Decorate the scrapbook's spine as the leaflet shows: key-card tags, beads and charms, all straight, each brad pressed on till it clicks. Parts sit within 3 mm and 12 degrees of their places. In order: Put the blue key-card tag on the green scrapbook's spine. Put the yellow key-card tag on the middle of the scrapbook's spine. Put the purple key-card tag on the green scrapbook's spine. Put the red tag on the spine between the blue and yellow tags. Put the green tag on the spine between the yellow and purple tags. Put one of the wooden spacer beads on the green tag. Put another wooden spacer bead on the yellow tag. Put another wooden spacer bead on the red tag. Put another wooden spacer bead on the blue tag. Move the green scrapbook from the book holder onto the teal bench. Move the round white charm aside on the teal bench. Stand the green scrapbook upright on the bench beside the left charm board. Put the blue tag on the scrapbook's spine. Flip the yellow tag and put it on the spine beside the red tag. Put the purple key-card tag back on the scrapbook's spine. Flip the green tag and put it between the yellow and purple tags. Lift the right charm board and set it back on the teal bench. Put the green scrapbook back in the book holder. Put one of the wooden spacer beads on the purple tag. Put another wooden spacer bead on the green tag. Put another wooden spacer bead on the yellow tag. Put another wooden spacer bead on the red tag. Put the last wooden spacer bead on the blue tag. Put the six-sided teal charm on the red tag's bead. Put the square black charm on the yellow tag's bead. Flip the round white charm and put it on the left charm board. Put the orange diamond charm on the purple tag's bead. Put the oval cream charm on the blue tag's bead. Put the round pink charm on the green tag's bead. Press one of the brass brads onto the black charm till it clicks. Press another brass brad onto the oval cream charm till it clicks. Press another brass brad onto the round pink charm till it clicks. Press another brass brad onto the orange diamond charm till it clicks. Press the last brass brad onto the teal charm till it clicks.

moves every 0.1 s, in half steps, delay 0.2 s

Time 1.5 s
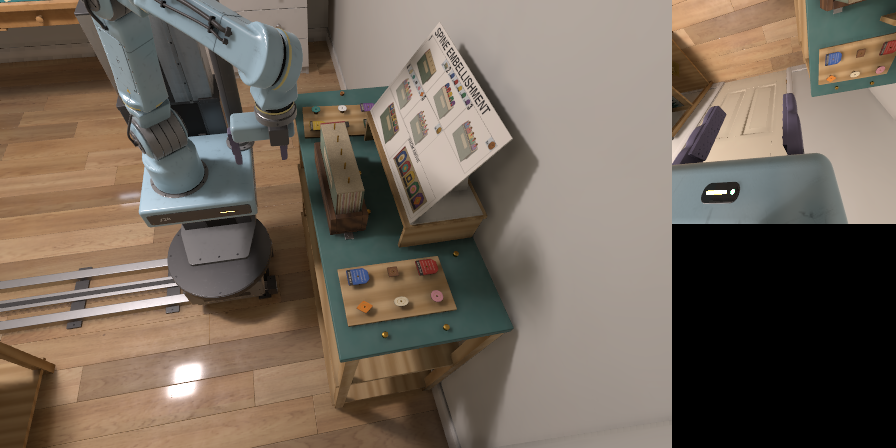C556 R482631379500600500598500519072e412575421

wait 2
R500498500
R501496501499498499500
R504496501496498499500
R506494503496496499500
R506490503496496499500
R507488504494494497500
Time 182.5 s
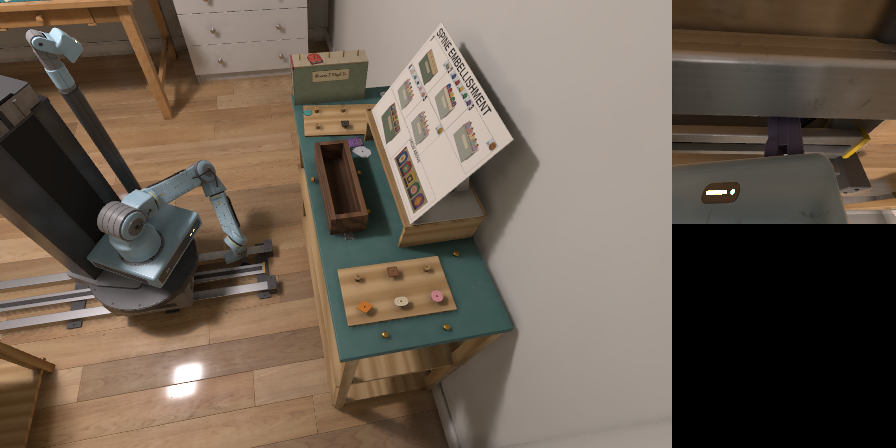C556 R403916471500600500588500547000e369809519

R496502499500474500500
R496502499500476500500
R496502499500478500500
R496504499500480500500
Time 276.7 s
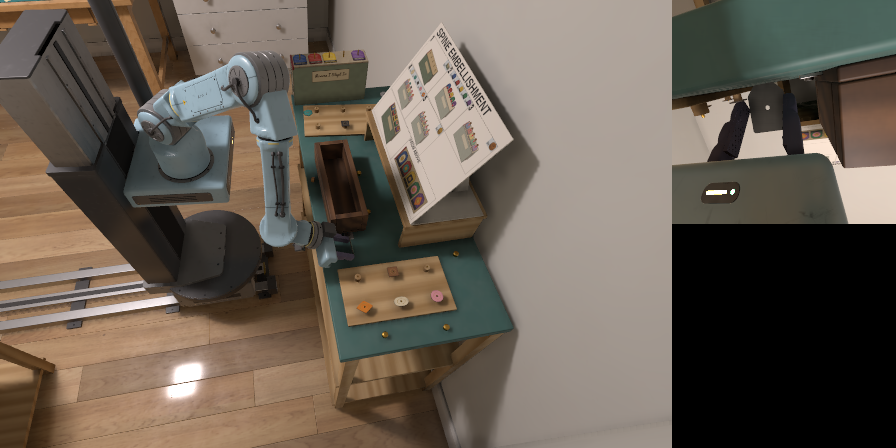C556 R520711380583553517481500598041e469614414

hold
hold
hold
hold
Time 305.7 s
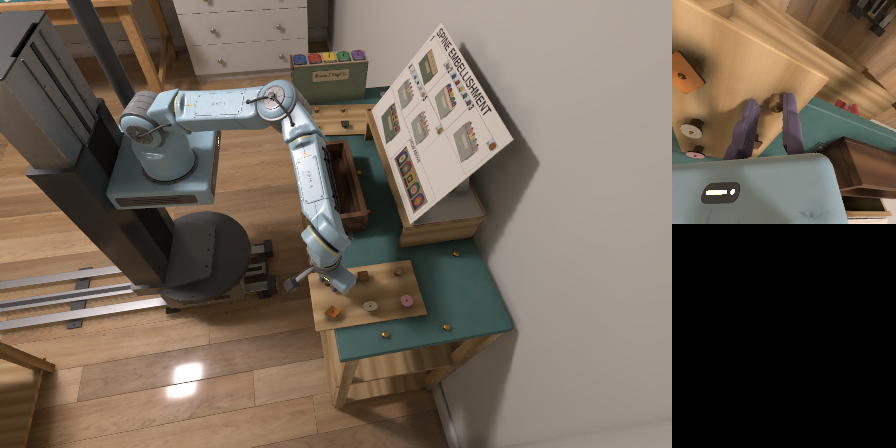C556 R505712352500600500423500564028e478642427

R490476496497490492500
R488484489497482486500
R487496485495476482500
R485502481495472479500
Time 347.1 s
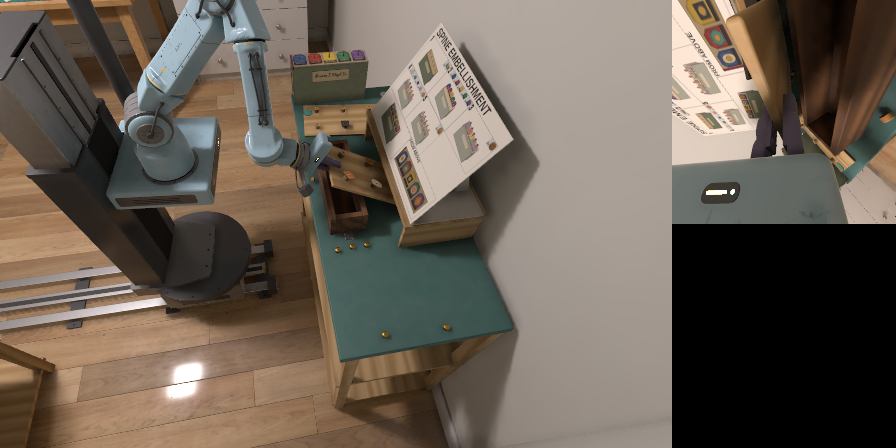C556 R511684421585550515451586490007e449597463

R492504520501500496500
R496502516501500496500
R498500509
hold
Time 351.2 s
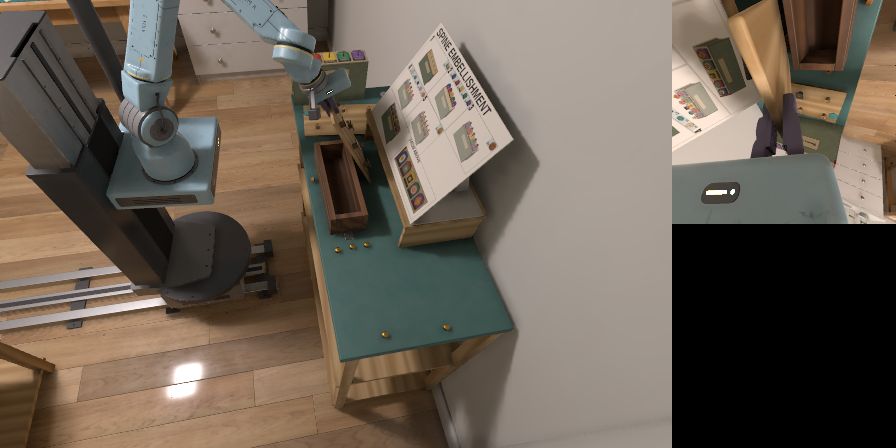C556 R507662448543590507412543482007e417581474

R504478501
R504482501
hold
R500496500
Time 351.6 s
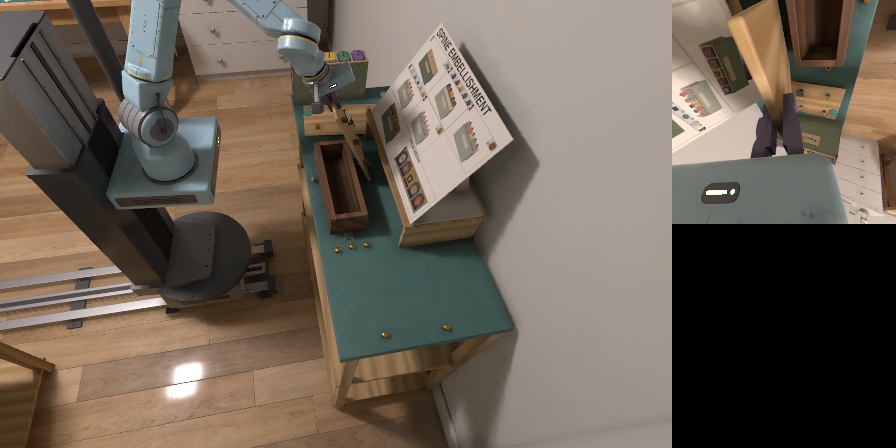C556 R508658448541591507411541482007e418581475

hold
R500498500500500500500
hold
hold
R502496483499500501500
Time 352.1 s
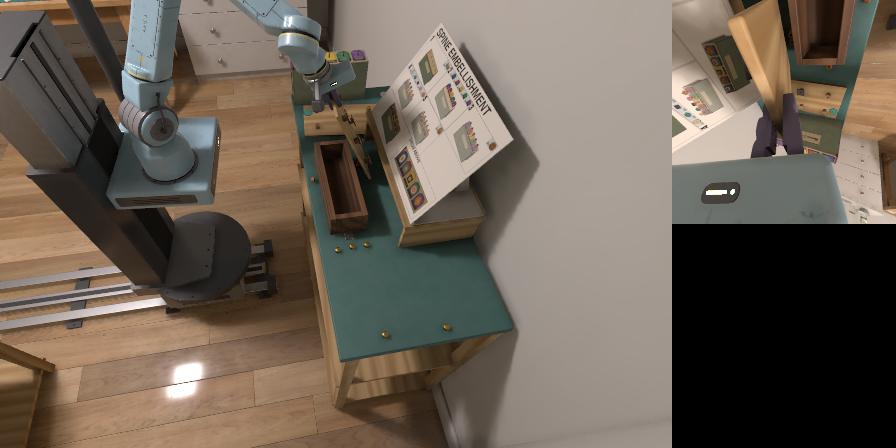C556 R508657448541591507411541482007e418581475

R507494463
R513492444499500504500
R515492433499500507500
R519494428499500507500
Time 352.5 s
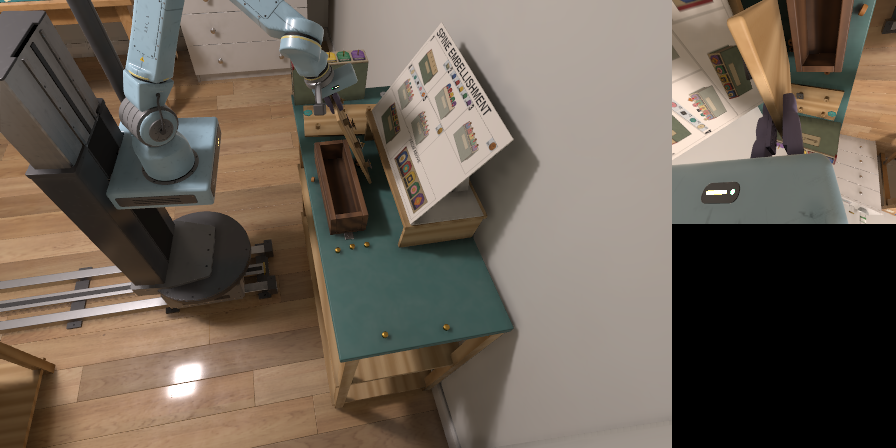C556 R509656443539592506410539482007e420582475

R518494433499502504500
R515494446499502504500
R512498463499500504500
R512502481499500504500
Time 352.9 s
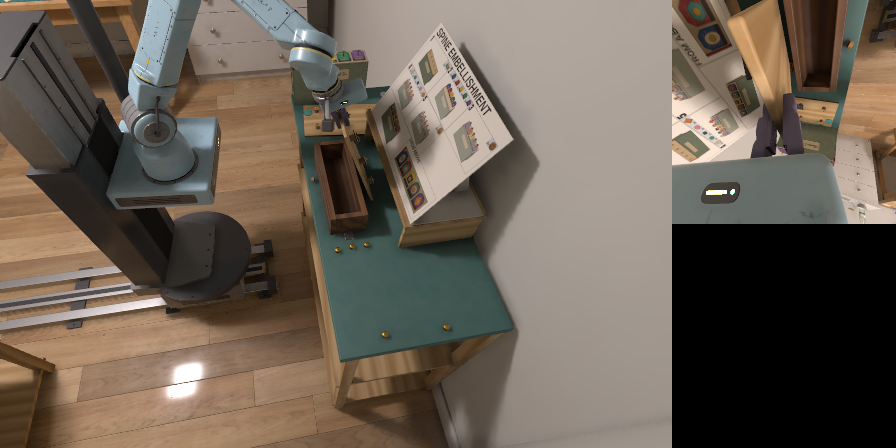C556 R513655428534594505408534482007e430585470

R510508495499500504500
R509510502499500504500
R510512504499500504500
R508508512
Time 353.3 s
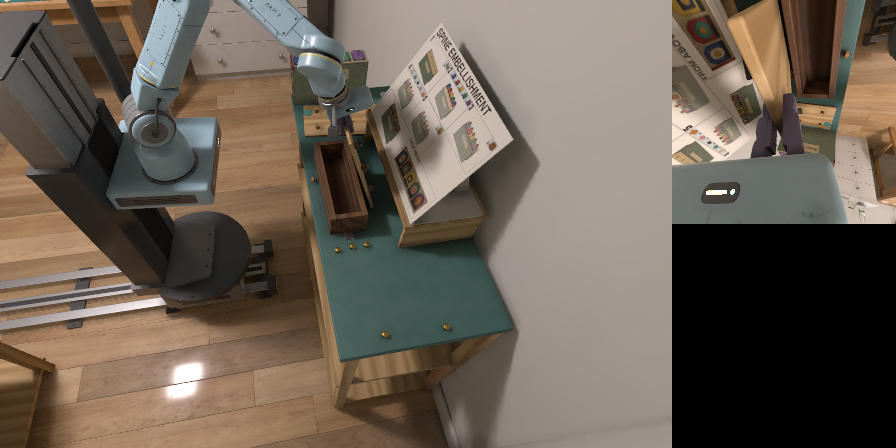C556 R515656425530595505406530482007e435588468

R498502523
R493498529500500500500
R493498534
R493498537
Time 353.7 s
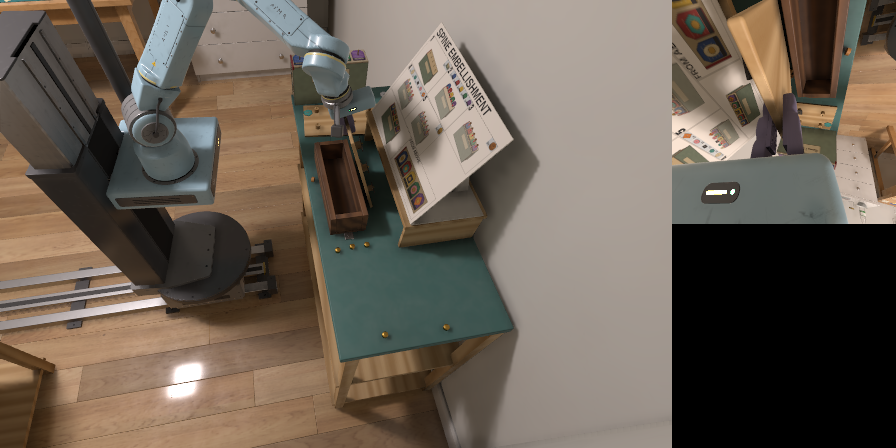C556 R516658428528596504406528482007e437589470

R492498539
R492498539
R492498541
R492498541
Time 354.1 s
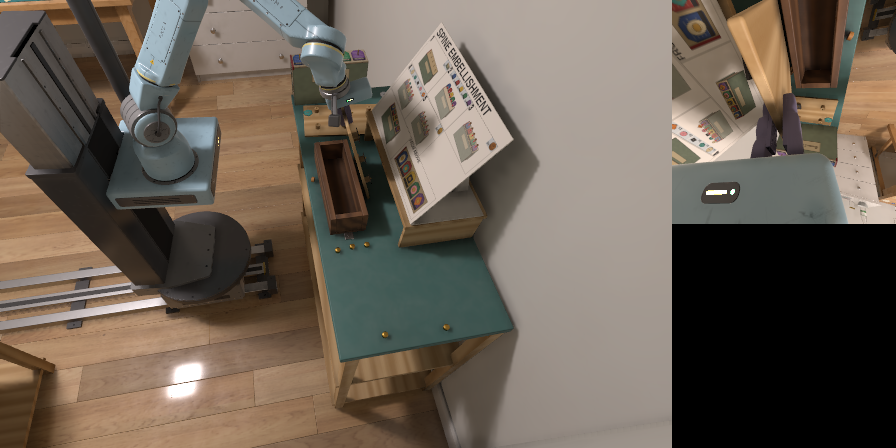C556 R514658436528596504406528482007e433588473

R492500539
R492498539
R492498539
R493498537
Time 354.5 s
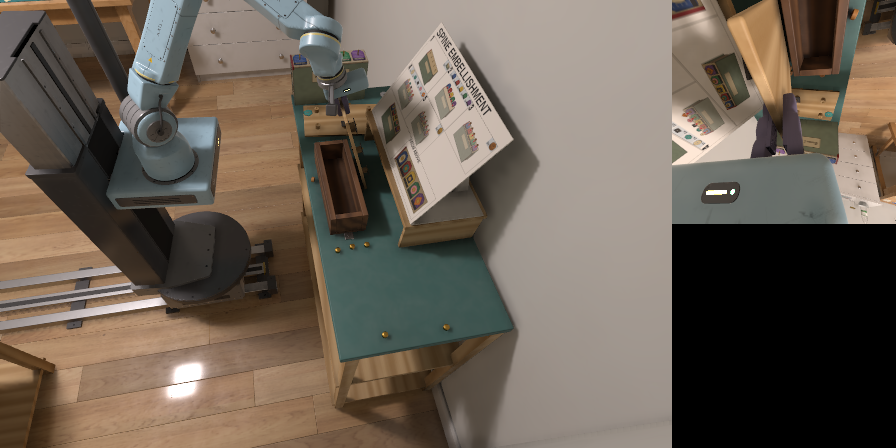C556 R513658445528596504406528482007e429587477

R494498530
R498490511
R500480497
R501478493
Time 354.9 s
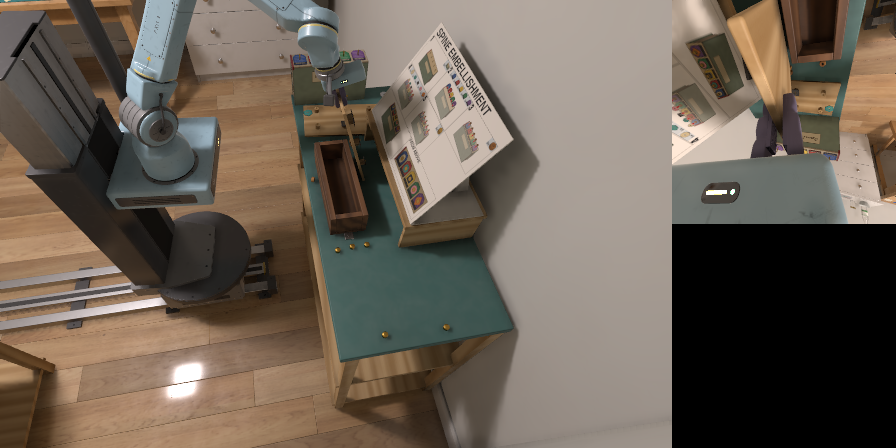C556 R511658452528596504406528482007e425586480

R500480494
R500488497
hold
hold
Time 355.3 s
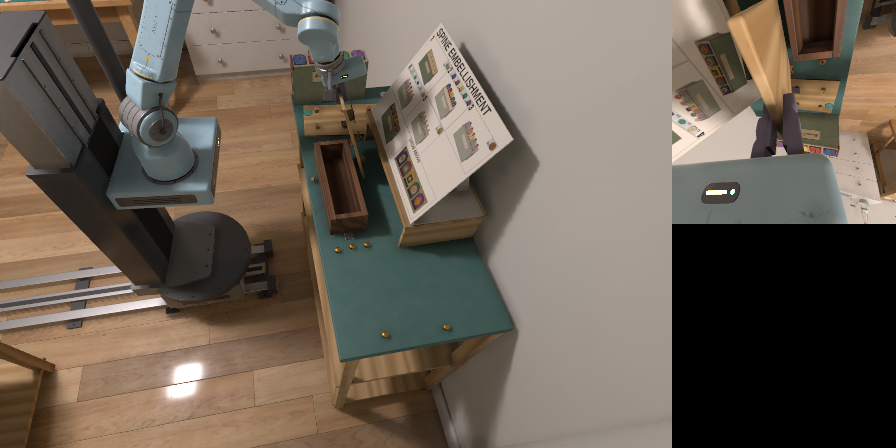C556 R511654451528596504406528482007e424585479

R501500482500500497500
R502502459501500496500
R501502433501500493500
R501504419501500490500
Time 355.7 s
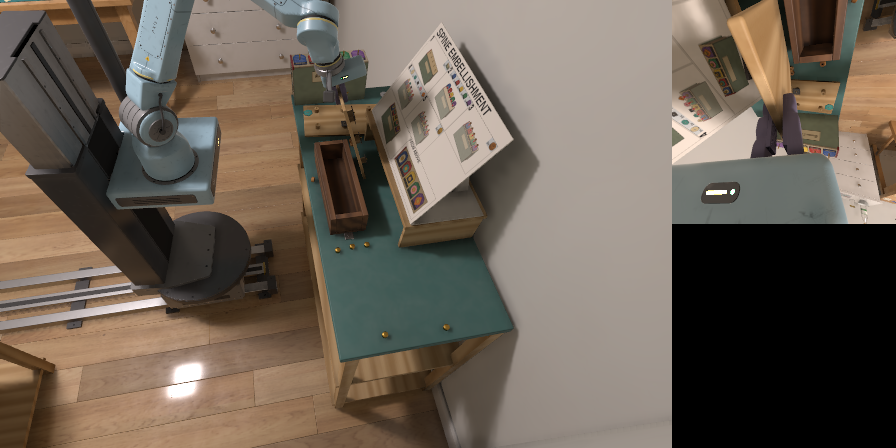C556 R512654448529596504406529482007e425585479

R501504404502500489500
R504506398504500490500
R505506396501500490500
R505506399501500490500
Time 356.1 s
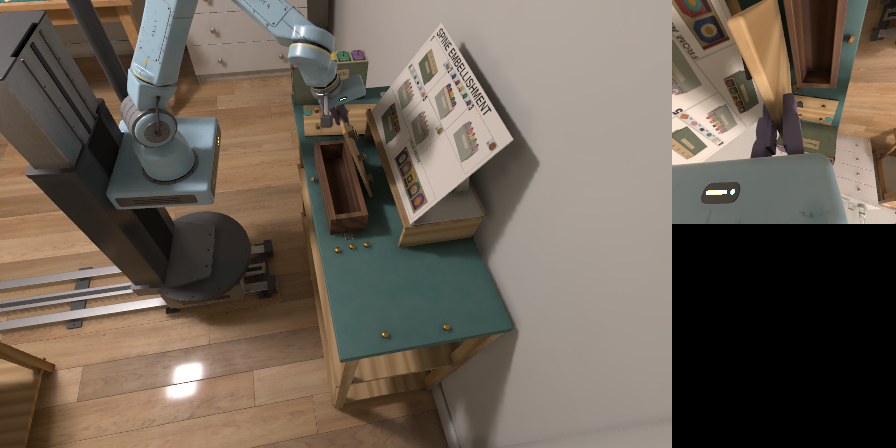C556 R512655429535593506408536482007e428585471

R505506396501500490500
R505506396501500490500
R508506396501500490500
R510506398502500491500
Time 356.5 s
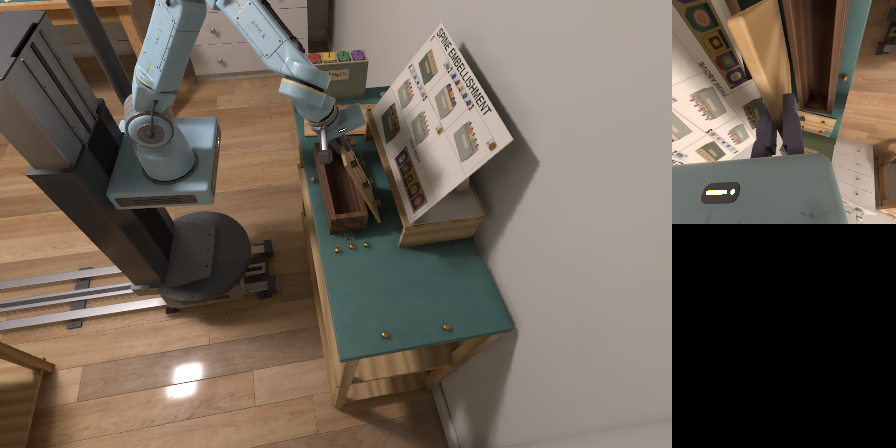C556 R513657406542591507411542482007e435586459

R509506395502502491500
R509506395501502490500
R511508399501500490500
R511510405501500490500
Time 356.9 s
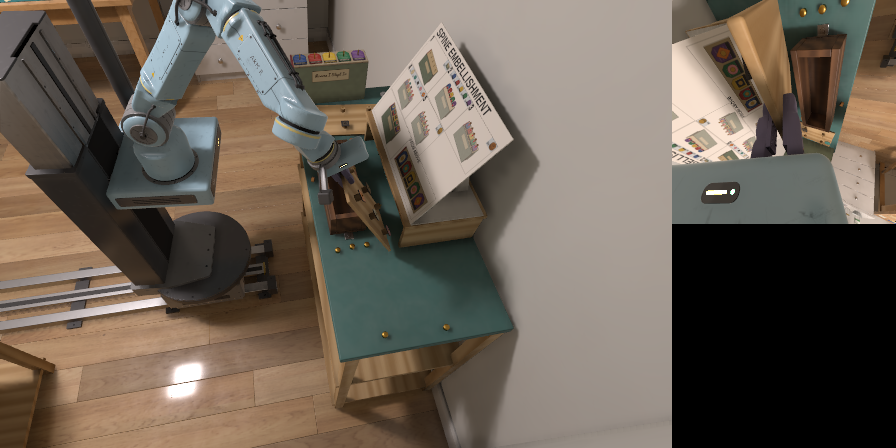C556 R515658383547588508414548483007e443591444

R514510405502500489500
R516510406501500487500
R517512407501500487500
R517512410502500489500
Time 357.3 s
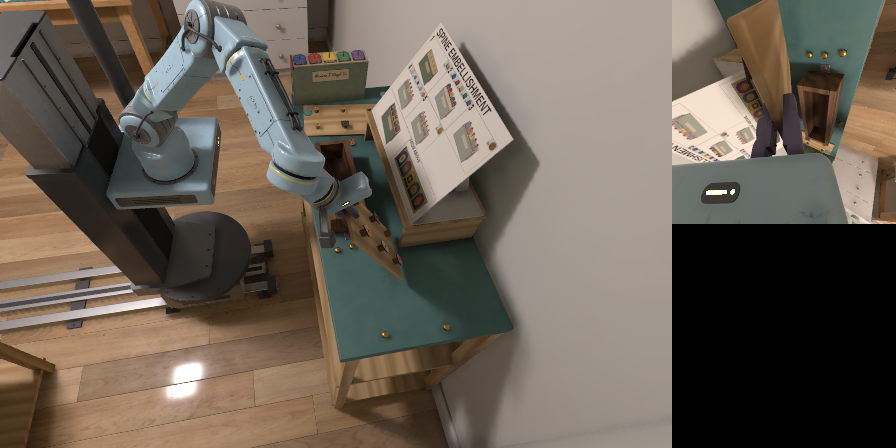C556 R518661362553584510418554484007e449599428

R515510421501500490500
R513508436501502490500
R512506460
R512506475501500496500
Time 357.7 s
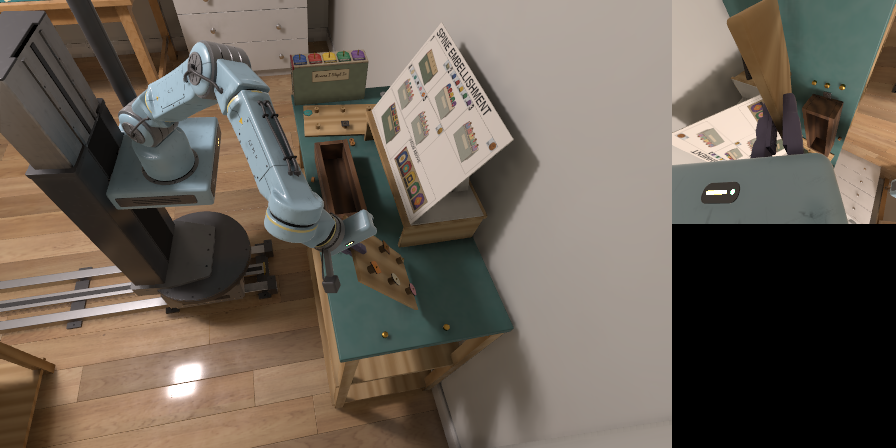C556 R522663344559580511422560484007e452609410

R518506486501500493500
R521506486502500491500
R530510482502500491500
R541514475502500489500
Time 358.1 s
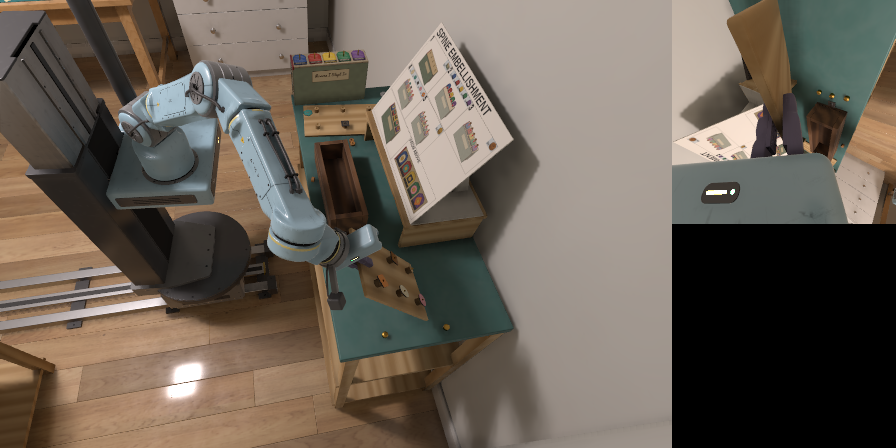C556 R525665339563577511424564485007e453614404

R548518474501500487500
R546516474502500489500
R537514480502500491500
R528516485501500493500
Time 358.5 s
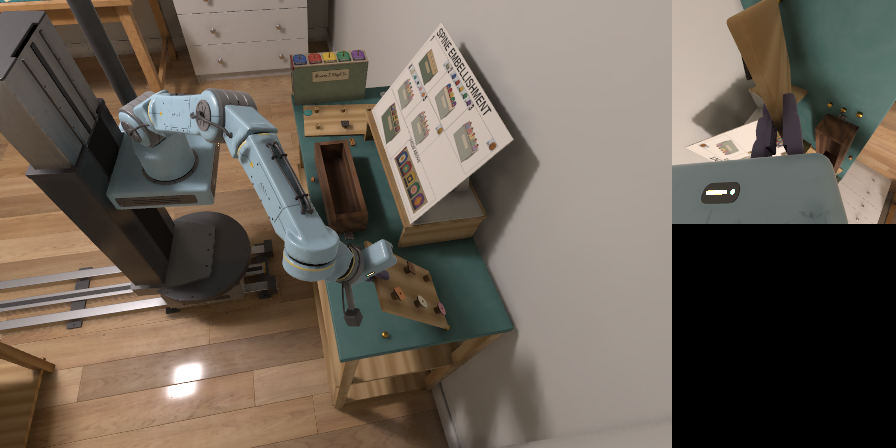C556 R534668333568572512429569486007e455623396

R517516494
R507516498500500500500
R491506498499500504500
R477496495499500504500
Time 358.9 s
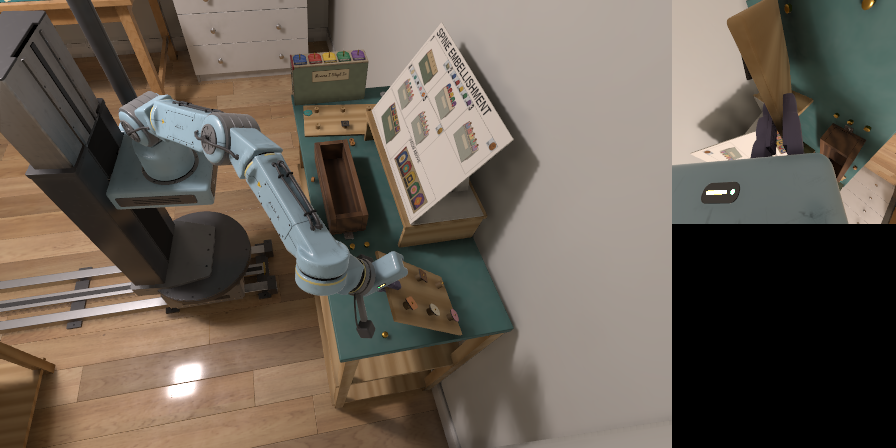C556 R540672331570570513432572486007e456633390

R470488494499500504500
R467488494499500504500
R467488494497500506500
R467490494499500507500
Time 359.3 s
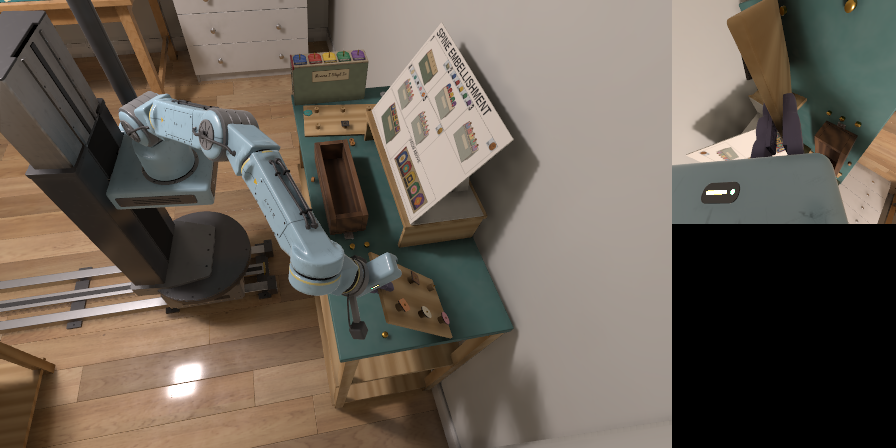C556 R535671330567573512429568486007e455631391

R469488493500500506500
R469490493499500507500
R470488494499500507500
R471488496499500507500
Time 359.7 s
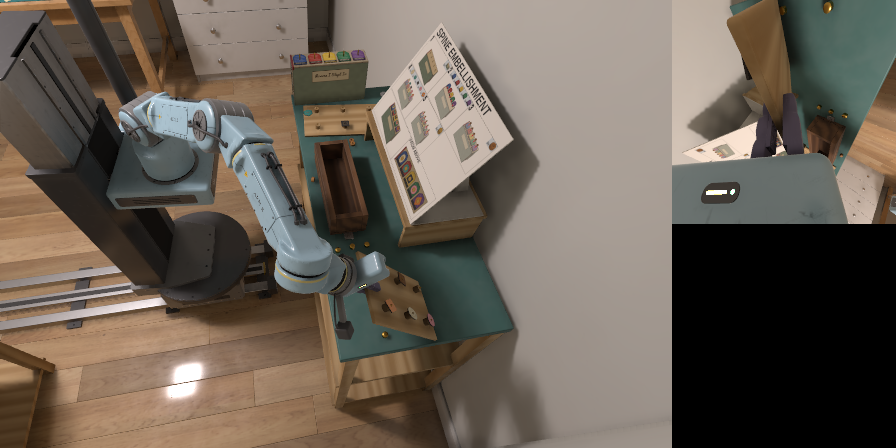C556 R528670328563576511425564485007e453626392

R474488493497500506500
R480488495499500504500
R489486498
R499482499
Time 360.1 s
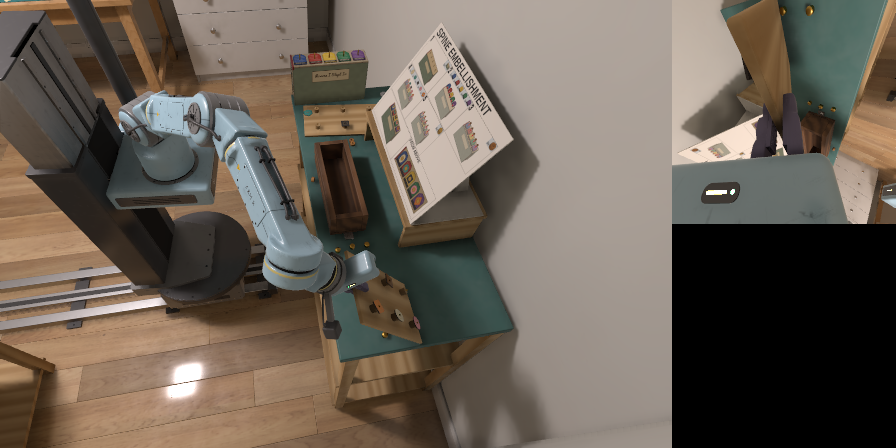C556 R522667327559580510421560484007e452623393

R504486501
R501494501
hold
hold
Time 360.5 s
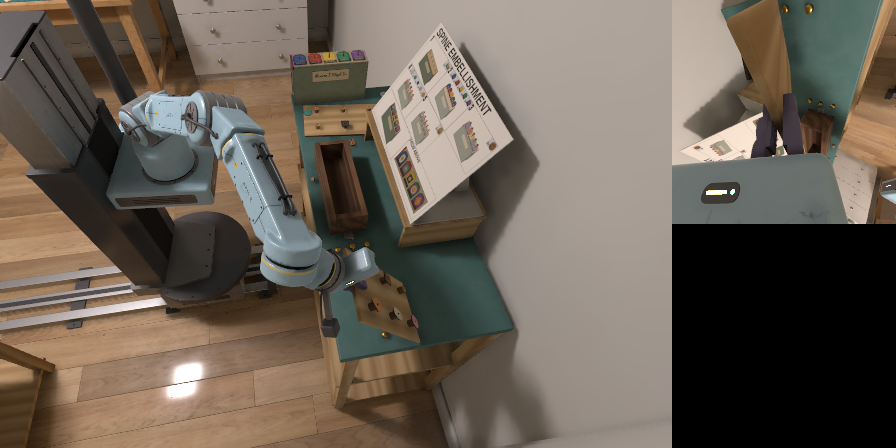C556 R521665327558581510421559484007e451622392

R503492500
R504486501
R503488500
hold
hold
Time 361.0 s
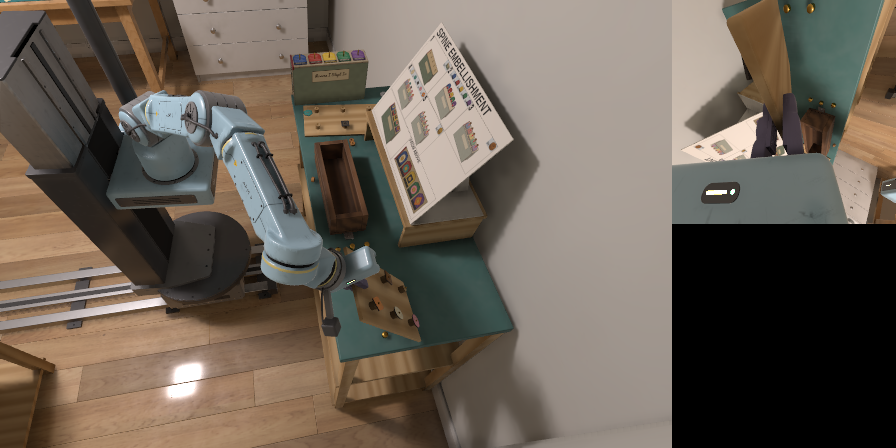C556 R522663327558581510421559484007e451622392

hold
hold
Re510506507
Re517512511
hold
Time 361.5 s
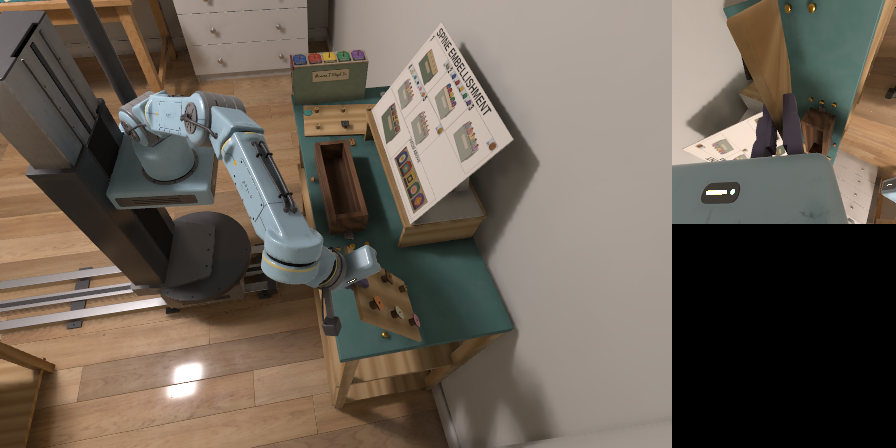C556 R522663327558581510421559484007e451622392

Re515512508
hold
Re516514509
hold
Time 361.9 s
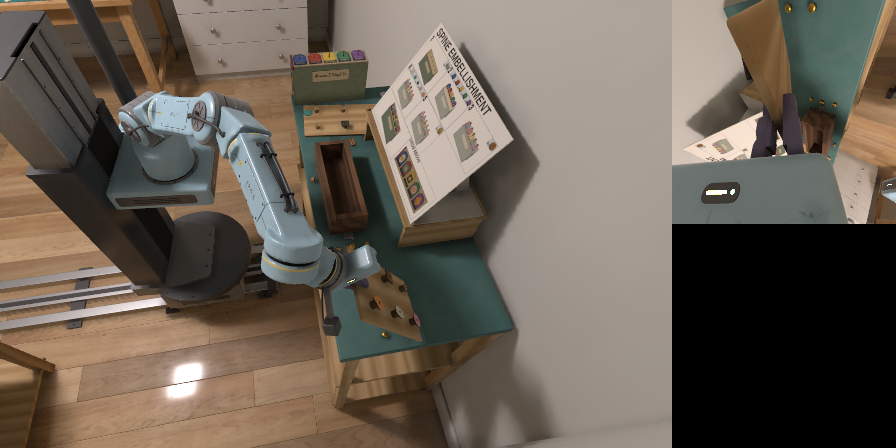C556 R522663327558580510421559484007e454625394

hold
hold
R489500512500500494500
R476502524501500490500
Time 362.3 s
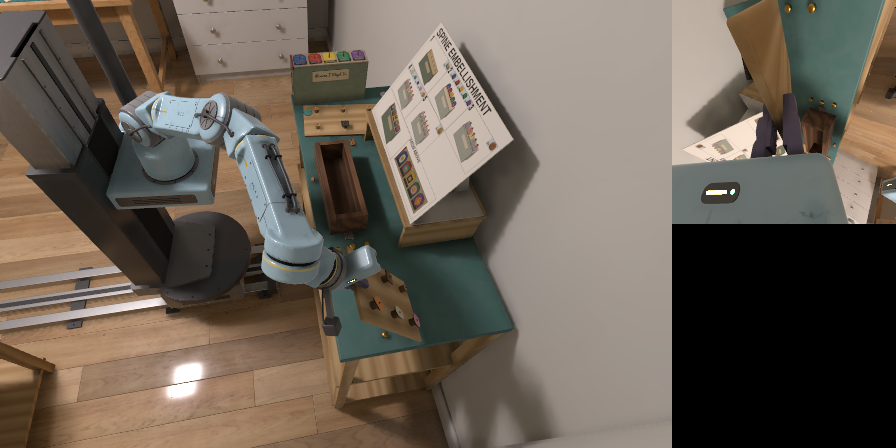C556 R522663327558581510421559484007e456627395

R463506537502500486500
R458514540505500483500
R457516544505500483500
R459514541504500484500
